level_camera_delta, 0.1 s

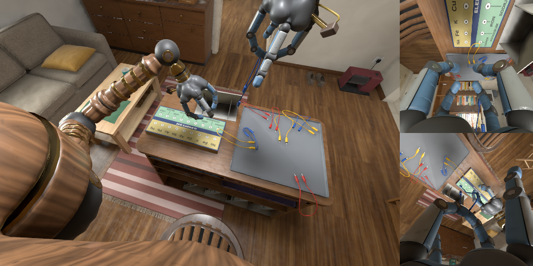R 186 293 468, -21 98 7, -93 -22 29, 0, tips 0 -7 164, 124 0 174, 0 8 164, -129 0 171. L 30 562 489, 49 86 -15, -37 36 86, 50, tips 0 35 179, 34 0 179, 0 -35 179, -34 0 179. Base. Camera 811, 0 83 55, 100 0 0

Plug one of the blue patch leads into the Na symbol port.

R458508508501500503501t500507494i505500497m500489492r500500500 L500500500500500500501t500500500i500500501m500500501r500500501 B500500500
